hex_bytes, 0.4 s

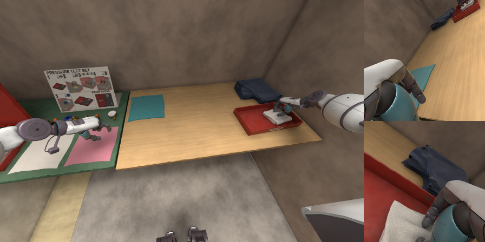R 699 658 629, -1 100 2, -19 -3 98, 8, tips 23 38 150, 24 79 152, 9 53 88. L -423 558 376, 8 97 22, -68 21 -70, 25, tips 21 -27 153, 22 -90 155, 9 -54 93. Base. Camera 700, 0 77 64, 100 0 0

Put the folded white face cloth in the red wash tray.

81C80E67481D8067E4D4C7EB7718187F08708198017FB81A800800800800800800C9F800800800800800800800800800800800800
